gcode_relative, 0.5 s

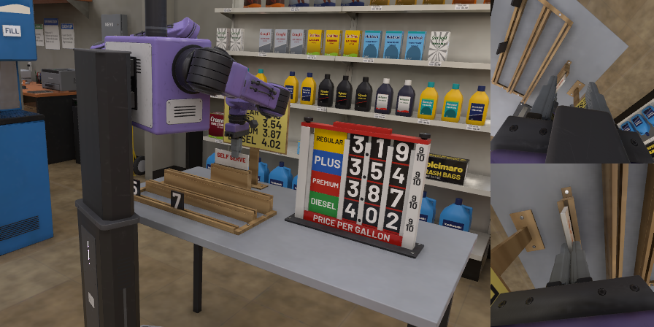R 450 135 158, 0 0 -100, -96 -29 0, 5. L 348 331 400, 0 0 -100, 76 65 0, 47. Base. Camera -535 -1157 558, 60 75 -26, 79 -61 4

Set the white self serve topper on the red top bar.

T1 G91 G1 X13.8 Y-53.5 Z90.9 A0.0 B0.0 C0.0 S5.6
